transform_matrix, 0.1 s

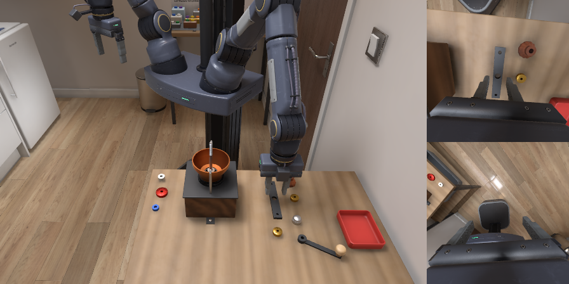R 367 -87 1129, 0 0 -100, 0 -100 0, 110. L 332 551 864, 0 0 -100, -60 80 0, 37. Base. Camera 924 778 1500, -63 -49 -61, -61 79 0
right matrix: 1.000 -0.001 -0.001 0.367 -0.001 -1.000 0.000 -0.087 -0.001 0.000 -1.000 1.129; gripper: 0.110
left matrix: -0.798 -0.603 0.003 0.332 -0.603 0.798 -0.002 0.551 -0.001 -0.004 -1.000 0.864; gripper: 0.037
base: 0.000 0.000 0.000

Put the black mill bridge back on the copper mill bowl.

right matrix: 1.000 -0.001 -0.001 0.367 -0.001 -1.000 0.001 -0.087 -0.001 -0.001 -1.000 1.129
left matrix: -0.798 -0.603 0.003 0.332 -0.603 0.798 -0.002 0.551 -0.001 -0.003 -1.000 0.859
